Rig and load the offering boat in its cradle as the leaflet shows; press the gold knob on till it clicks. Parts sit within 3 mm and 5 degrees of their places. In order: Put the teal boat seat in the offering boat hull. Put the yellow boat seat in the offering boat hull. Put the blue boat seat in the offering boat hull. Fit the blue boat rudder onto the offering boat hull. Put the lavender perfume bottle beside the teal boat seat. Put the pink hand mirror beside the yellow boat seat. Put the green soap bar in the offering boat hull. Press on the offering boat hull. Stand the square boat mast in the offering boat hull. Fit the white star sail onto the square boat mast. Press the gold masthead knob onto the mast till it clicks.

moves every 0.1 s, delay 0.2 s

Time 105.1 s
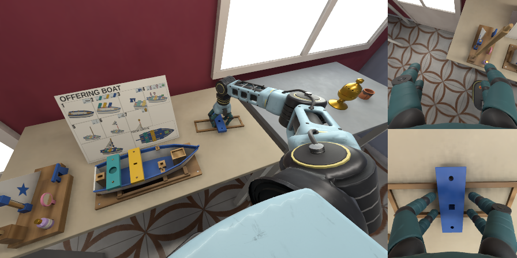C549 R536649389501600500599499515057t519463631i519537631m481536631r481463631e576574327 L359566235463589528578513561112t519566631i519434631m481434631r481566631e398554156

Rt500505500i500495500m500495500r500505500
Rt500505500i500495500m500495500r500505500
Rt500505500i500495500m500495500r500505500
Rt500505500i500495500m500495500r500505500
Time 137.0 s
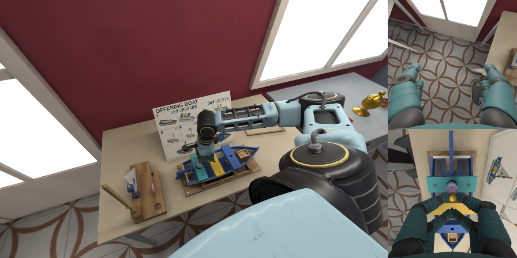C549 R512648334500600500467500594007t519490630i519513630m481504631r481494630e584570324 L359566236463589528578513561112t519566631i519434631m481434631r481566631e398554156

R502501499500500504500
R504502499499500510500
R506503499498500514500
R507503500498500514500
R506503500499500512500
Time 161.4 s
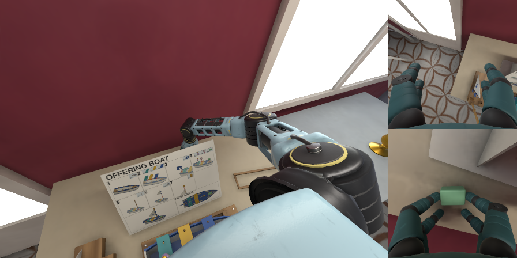C549 R497684361500600500422500437043t518471631i519530631m481524631r481476631e554590326 L359566235463589528578513561112t519566631i519434631m481434631r481566631e398554156

Rm500495500r500505500
Rm500495500r500505500
Rm500495500r500505500
Rm500495500r500505500
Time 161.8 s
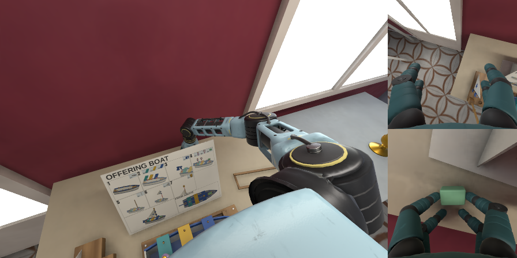C549 R497684361500600500422500437043t519471631i519531631m481519631r481482631e554590326 L359566235463589528578513561112t519566631i519434631m481434631r481566631e398554156

Rm500495500r500505500
Rm500495500r500505500
Rm500495500r500505500
Rm500495500r500505500
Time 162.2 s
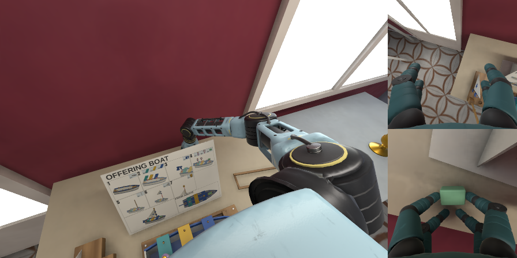C549 R497684361500600500422500437043t519471631i519531632m481513631r481487631e554590326 L359566235463589528578513561112t519566631i519434631m481434631r481566631e398554156

Rm500495500r500505500
Rm500495500r500505500
Rt500505499i500493499m500495498r500506498
Rt500513497i500480495m500484492r500517491
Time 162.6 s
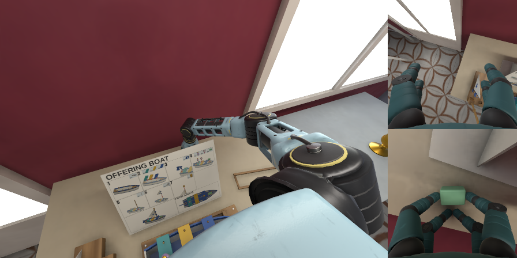C549 R497684361500600500422500437043t519471631i519531632m481508631r481493631e554590326 L359566235463589528578513561112t519566631i519434631m481434631r481566631e398554156

Rt500521493i500468488m500474483r500526482
Rt500522492i500466486m500472481r500529480
R501497499t500522492i500466486m500472481
R502485500e506491505
R506470503t500521493
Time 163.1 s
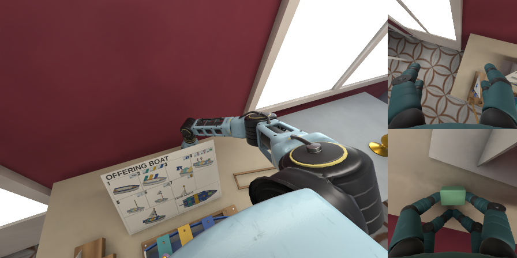C549 R497684361500600500422500437038t519474630i519528631m481505630r481496630e554590326 L359566235463589528578513561112t519566631i519434631m481434631r481566631e398554156

R518456509
R533448515499500500500
R550450513499500499500
R563457508
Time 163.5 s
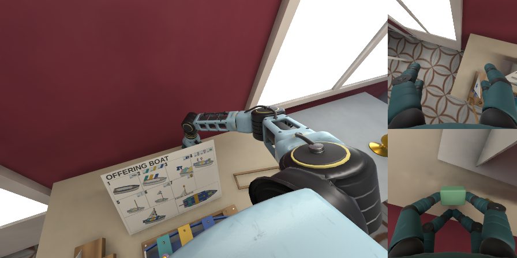C549 R500674362500600500422500437037t519474630i519528631m481505630r481496630e558586328 L359566235463589528578513561112t519566631i519434631m481434631r481566631e399554156

R571465498
R575470489
R573471478
R568470467
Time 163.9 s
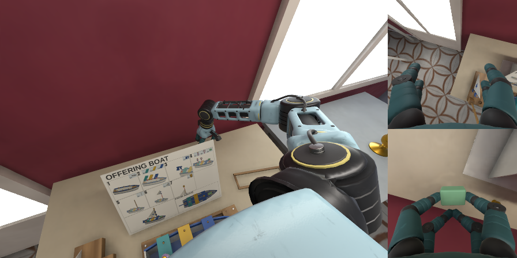C549 R519660364500600500422500437037t519474630i519528631m481505630r481496630e575576327 L359566235463589528578513561112t519566631i519434631m481434631r481566631e398554156

R558468455
R547466447499500500500
R534466443
R523469445499500500500
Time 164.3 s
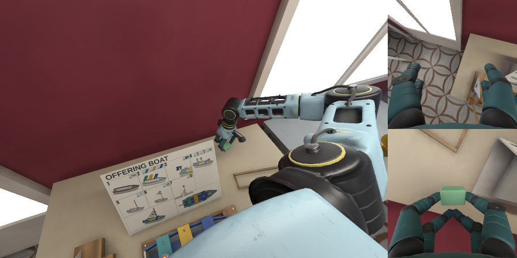C549 R540651354500600500422501437037t519474630i519528631m481505630r481496630e594562318 L359566236463589528578513561112t519566631i519434631m481434631r481566631e398554156

R514476455
R508483467
R504491481
R502496491
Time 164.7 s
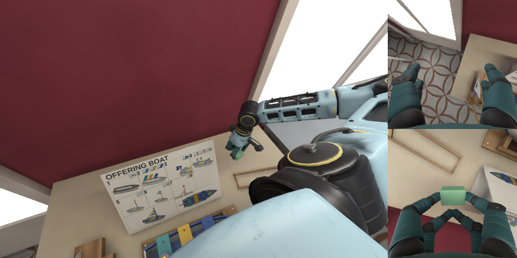C549 R547641338500600501422501437037t519474630i519528631m481505630r481496630e603547307 L359566236463589528578513561112t519566631i519434631m481434631r481566631e398554156

hold
hold
hold
hold
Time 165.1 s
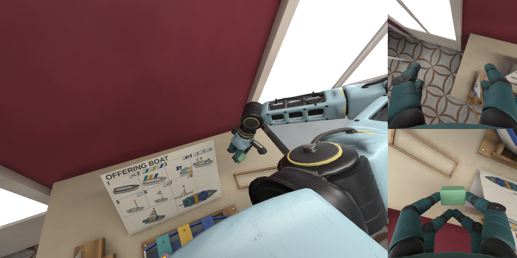C549 R547640335500600500422500437037t519474630i519528631m481505630r481496630e604544305 L359566236463589528578513561112t519566631i519434631m481434631r481566631e398554156

B498503497
B493511489
B486522478
B480534468
R498496492501500500500 B474543460
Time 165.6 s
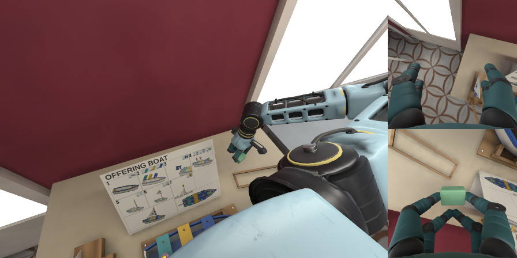C549 R547640334500600499422500437037t519474630i519528631m481505630r481496630e604544303 L359566235463589527578514561112t519566631i519434631m481434631r481566631e397554154

B471549454
B469552451
B470552451
R500501503 B472548455
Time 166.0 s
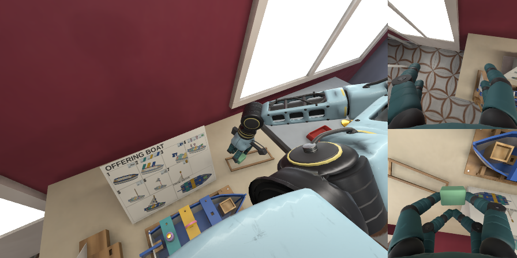C549 R547640334500600500422500437037t519474630i519528631m481505630r481496630e604543304 L359566235463589528578513561112t519566631i519434631m481434631r481566631e398555155

B476541461
B481532469
B487521478
B494510490
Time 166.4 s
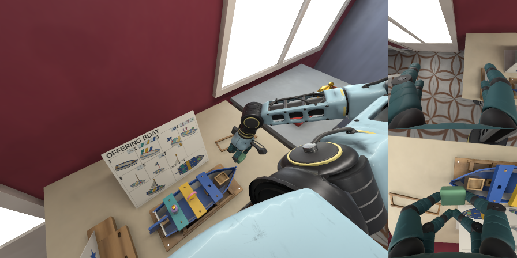C549 R548639335500600500422500437037t519474630i519528631m481505630r481496630e605544306 L359566236463589528578513561112t519566631i519434631m481434631r481566631e398554158

hold
hold
hold
hold
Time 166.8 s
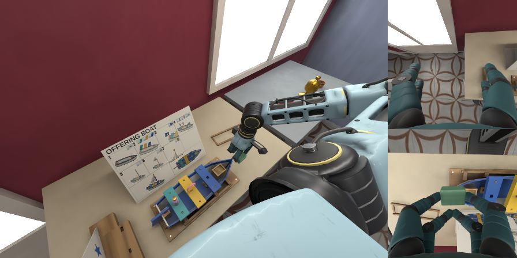C549 R548639336500600500422500437037t519474630i519528631m481505630r481496630e605544306 L360566236463589528578513561112t519566631i519434631m481434631r481566631e398554158

hold
R489503495
R478509496500501499500
R465520496
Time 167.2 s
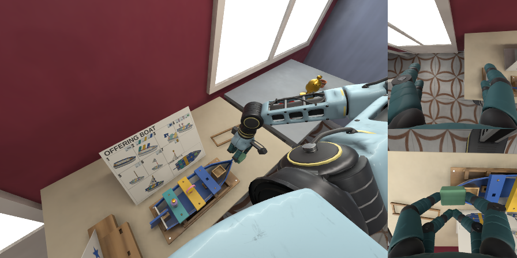C549 R547640335500600500422500437037t519474630i519528631m481505630r481496630e604544304 L359566236463589528578513561112t519566631i519434631m481434631r481566631e398554156

R457528495500501499500
R457534495501501500500
R463535494501501501500
R476533494
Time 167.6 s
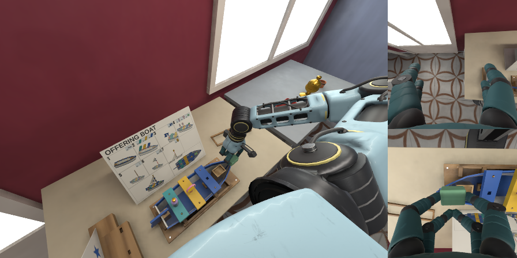C549 R538645334501600499422501438037t519474630i519528631m481505630r481496630e600553312 L359566236463589528578513561112t519566631i519434631m481434631r481566631e398554156

R487530496
R494524498
R498518499
R500511499
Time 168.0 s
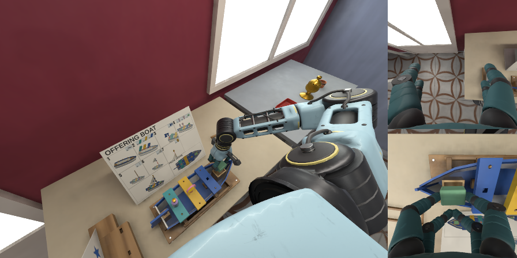C549 R529656332501600500421501438037t519474630i519528631m481505630r481496630e594564317 L359566236463589528578513561112t519566631i519434631m481434631r481566631e398554156

hold
R501502499
hold
hold
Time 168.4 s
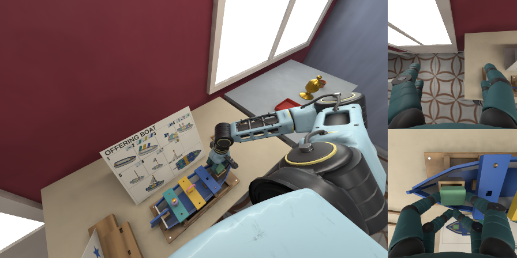C549 R528661332500600500421500438037t519474630i519528631m481505630r481496630e592567318 L359566236463589528578513561112t519566631i519434631m481434631r481566631e398554156

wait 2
R501501500
R502503500500501501500
R503505499499501501500
R503506499499501501500
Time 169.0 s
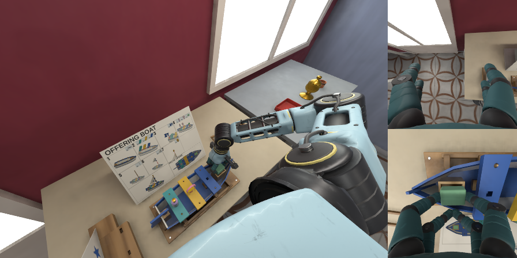C549 R528661332500600500421500438037t519474630i519528631m481505630r481496630e592567318 L359566236463589528578513561112t519566631i519434631m481434631r481566631e398554156

R502507499
R501507499
R501507499
R501507500
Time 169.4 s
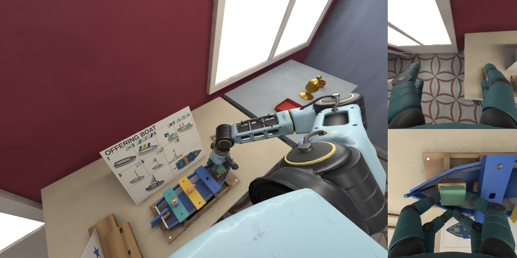C549 R529664332500600499421499439037t519474630i519528631m481505630r481496630e592568318 L359566236463589528578513561112t519566631i519434631m481434631r481566631e398554156

R501508499
R500508499
R500507499
R501508499
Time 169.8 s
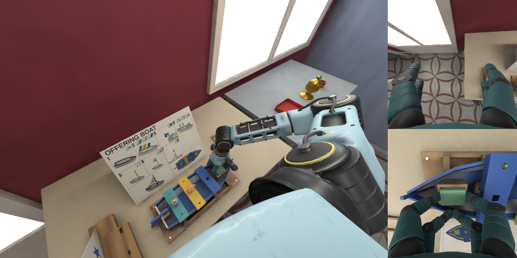C549 R529666332499600499421499439037t519474630i519528631m481505630r481496630e592569318 L359566236463589528578513561112t519566631i519434631m481434631r481566631e398554156

R501500500
R501499500
hold
hold
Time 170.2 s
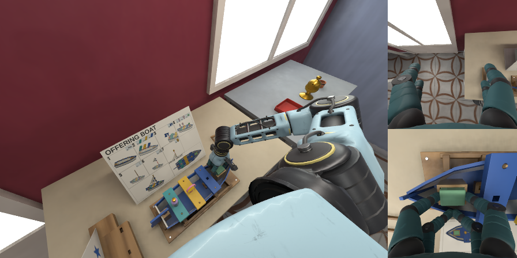C549 R529666333500600499421499439037t519474630i519527631m481505630r481496630e591570319 L359566236463589528578513561112t519566631i519434631m481434631r481566631e398554157

hold
hold
Rt500512497i500481495m500483491r500516491
Rt500501500i500498500m500498500r500502500
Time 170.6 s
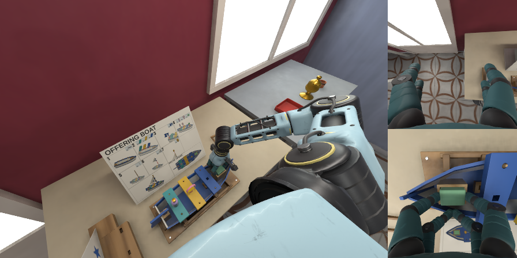C549 R529666333500600499421499439037t519474630i519527631m481505630r481496630e591569319 L359566236463589528578513561112t519566631i519434631m481434631r481566631e398554156

Rt500498500i500502500m500502500r500498500
Rt500496500i500504500m500504500r500496500
Rt500491500i500509500m500513500r500486500
Rt500486500i500513500m500525500r500470500
Rt500492501i500508500r500466500
Rt500500501i500501500r500468499
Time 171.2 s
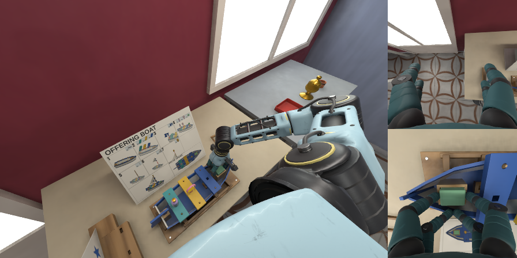C549 R529666332499600499421499439047t519469630i519532631m481511631r481493630e592569319 L359566236463589528578513561112t519566631i519434631m481434631r481566631e398554156

Rt500506501i500495500r500476498
Rt500505500m500503500r500485498
Ri500496500r500503501
Rr500511502
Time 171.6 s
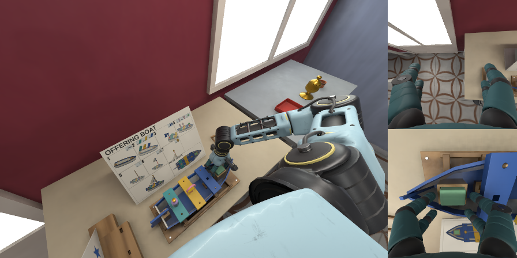C549 R529666332499600499421499439058t519463632i519538631m481532631r481458630e592569318 L359566236463589528578513561112t519566631i519434631m481434631r481566631e398554156

R501493499m500501500r500512502
R501479499r500508501
R497464495498502500500t500511500i500489500m500489500r500509501
R490452487494506500500t500512500i500488500r500512500
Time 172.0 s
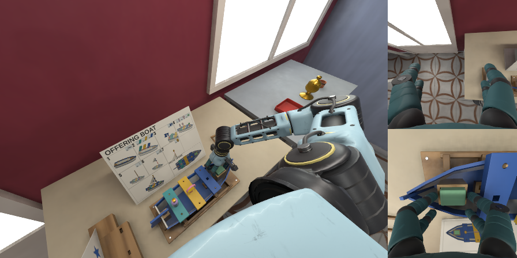C549 R529666332499600499421499439052t519466631i519535631m481533631r481462631e592569318 L359566236463589528578513561112t519566631i519434631m481434631r481566631e398554156

R480449475489511499500t500507500r500512500
R471453461484516499500t500504500r500505500
R465461450481519499500r500505500
R461470443479521500500t500505499i500494499m500494499r500504499
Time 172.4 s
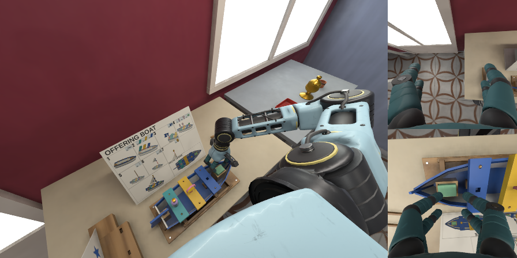C549 R526652329499600494417496444033t519476631i519525631m481524631r481473631e594564318 L359566236463589528578513561112t519566631i519434631m481434631r481566631e398554156

R459477438478521501500t500501500i500499500m500499500r500503500
R457482437477522501500
R457487435476523502500
R456490435476523503500i500501500
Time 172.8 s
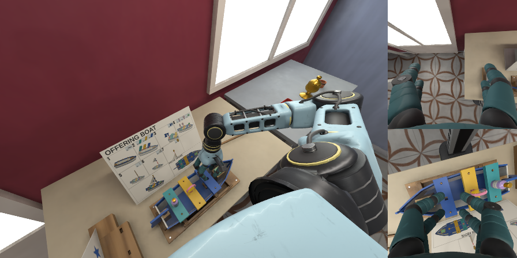C549 R514641312496597474407487465025t519479631i519521631m481520631r481478631e590568321 L359566236463589528578513561112t519566631i519434631m481434631r481566631e398554156

R456492435475524504500e480525503
R455493436475524505500
R454494437474525505500
R453495437473525506500
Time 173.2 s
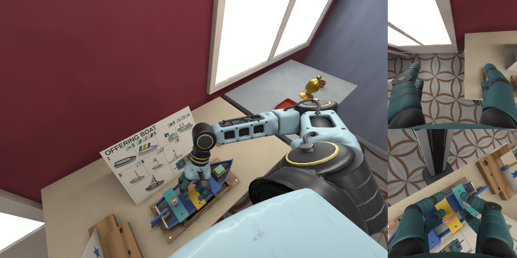C549 R499638291484587453402479494028t519478631i519522631m481522631r481478631e583576323 L359566236463589528578513561112t519566631i519434631m481434631r481566631e398554156

R452496438472526506500
R451497438471527507500
R449497439471527508500
R449497440470527508500
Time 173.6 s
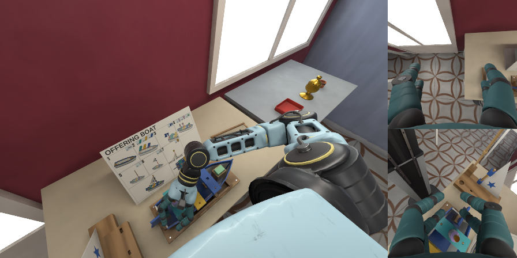C549 R483636271465570437406477527028t519478631i519522631m481522631r481478631e577586321 L359566236463589528578513561112t519566631i519434631m481434631r481566631e398554156

R448497442469527509500
R448497444469527509500
R452498449472525508500
R459499457477520506500
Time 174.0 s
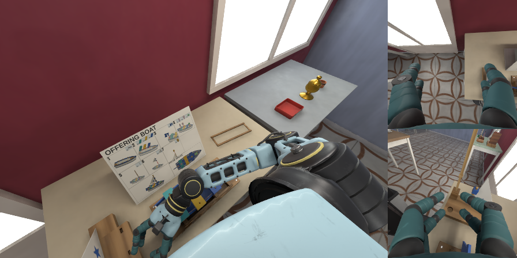C549 R466635252441544432421484559028t519478631i519522631m481522631r481478631e571601312 L359566236463589528578513561112t519566631i519434631m481434631r481566631e398554156

R468500467484514505500
R476502477491508503500
R484502485
R491502492
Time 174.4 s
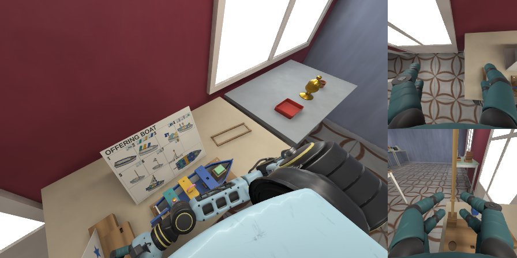C549 R451634238424521439437498578028t519478631i519522631m481522631r481478631e564613298 L359566236463589528578513561112t519566631i519434631m481434631r481566631e398554157

R497501496
hold
R501500499
hold
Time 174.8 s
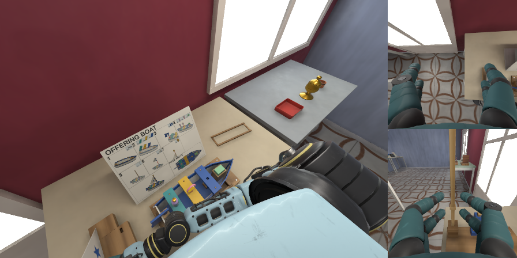C549 R446634234421518441440500580028t519478631i519522631m481522631r481478631e561616294 L359566236463589528578513561112t519566631i519434631m481434631r481566631e398554157

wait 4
R502499500
hold
hold
R495501497499500501500
R489503493499499501500
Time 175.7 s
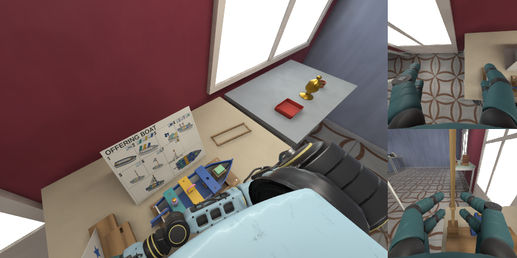C549 R446634234421518441440500580028t519478631i519522631m481522631r481478631e561616293 L359566236463589528578513561112t519566631i519434631m481434631r481566631e398554157

R484504489
R483504487
R486503489
R490502491
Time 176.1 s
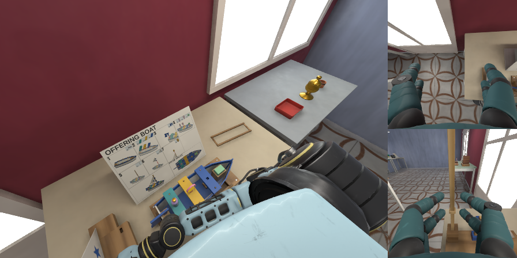C549 R442635231422517440439500580028t519478631i519522631m481522631r481478631e557617293 L359566236463589528578513561112t519566631i519434631m481434631r481566631e398554156

hold
hold
hold
Rt500506500i500495500m500494500r500505500
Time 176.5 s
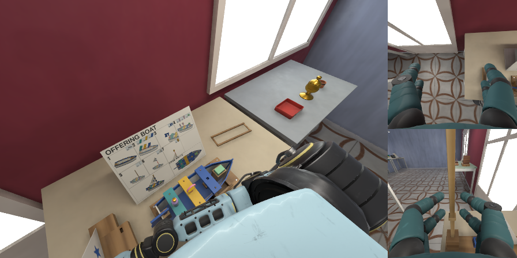C549 R439636229422517440439500580028t519478631i519522631m481522631r481478631e553618290 L359566236463589528578513561112t519566631i519434631m481434631r481566631e398554157

hold
Rt500506500i500495500r500505500
Rt500506500i500495500m500494500r500505500
Rt500506500i500495500m500494500r500505500
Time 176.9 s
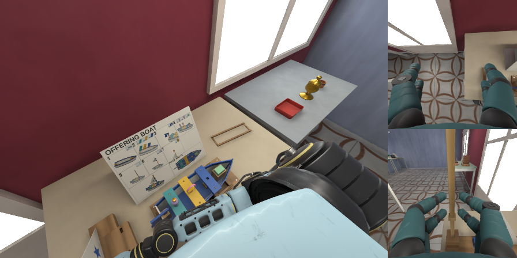C549 R439636229422517440439500580019t519483631i519518631m481517631r481482631e553618290 L359566236463589528578513561112t519566631i519434631m481434631r481566631e398554157

Rt500506500i500495500m500494500r500505500
Rt500506500i500495500m500494500r500505500
Rt500501500i500495500m500499500r500505500
Ri500499500r500505500
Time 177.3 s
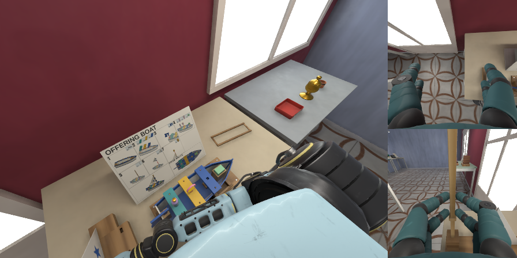C549 R439636229422517440439500580008t519489632i519513631m481512632r481487631e553618290 L359566236463589528578513561112t519566631i519434631m481434631r481566631e398554157

Rt500508497i500491497m500489496r500508497
Rt500518491i500477488m500475487r500521488
Rt500525485i500465477m500463476r500533478
R501497500t500526484i500463474m500461473r500535475
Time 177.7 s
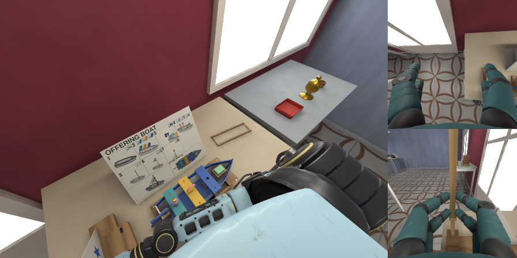C549 R439636229422517440439500580006t519490632i519512632m481512632r481490632e553618290 L359566236463589528578513561112t519566631i519434631m481434631r481566631e398554157

R501486499i500463474r500534476
R501471499m500462473
R502456499
R502446502499500500500
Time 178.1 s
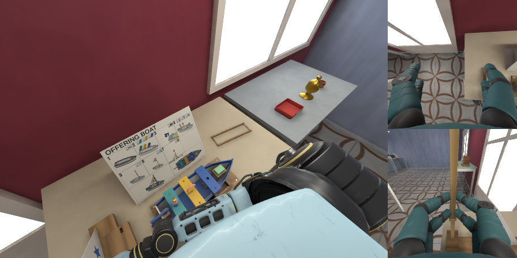C549 R439634229422517440439500579003t519492631i519511631m481511632r481491631e553618289 L359566236463589528578513561112t519566631i519434631m481434631r481566631e398554157

R503442510498500501500
R505441520496500501500
R513446534494500502500
R522454546492500502500
